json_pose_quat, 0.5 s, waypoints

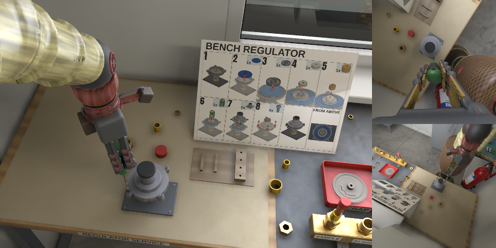R 404 -12 256, 3 -5 -100, -87 -49 0, 30. Camera -37 -179 950, 61 4 -79, 7 -100 1
{"arm": {"position": [0.404, -0.012, 0.256], "rotation": [0.013, 0.861, -0.507, 0.026], "gripper": 0.030}}

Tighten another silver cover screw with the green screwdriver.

{"arm": {"position": [0.404, -0.012, 0.255], "rotation": [0.020, 0.516, -0.856, 0.014], "gripper": 0.021}}
